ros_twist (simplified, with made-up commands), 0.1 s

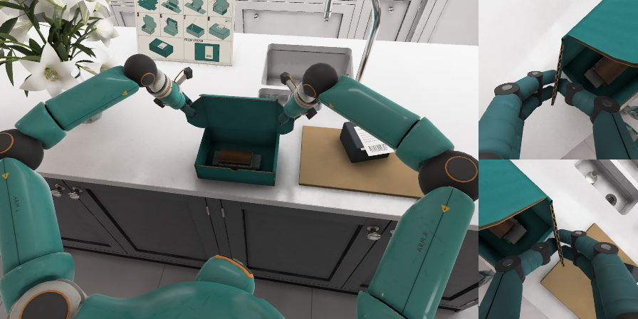R 616 -112 181, 41 23 -88, 69 -71 13, 0, tips 0 -7 144, 12 5 146, -12 8 146. L 616 167 181, 40 -24 -88, -70 -70 -13, 0, tips 0 5 144, 12 -7 145, -12 -9 146. Base. Camera -23 -97 824, 59 12 -80, 14 -99 -5

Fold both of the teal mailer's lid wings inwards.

right_twist: {linear: {x: -0.026, y: 0.037, z: -0.009}, angular: {x: 0.22, y: 0.02, z: -1.17}}
right_gripper: {position: 0.000}
right_thumb: {thumb_x: 0.000, thumb_y: 0.000, thumb_z: 0.000}
right_index: {index_x: 0.000, index_y: 0.000, index_z: 0.000}
right_middle: {middle_x: 0.000, middle_y: 0.000, middle_z: 0.000}
left_twist: {linear: {x: -0.030, y: -0.040, z: -0.009}, angular: {x: -0.26, y: 0.12, z: 1.18}}
left_gripper: {position: 0.000}
left_thumb: {thumb_x: 0.000, thumb_y: 0.000, thumb_z: 0.000}
left_index: {index_x: 0.000, index_y: 0.000, index_z: 0.000}
left_middle: {middle_x: 0.000, middle_y: 0.000, middle_z: 0.000}
cmd_vel: {linear: {x: 0.000, y: 0.000}, angular: {z: 0.00}}
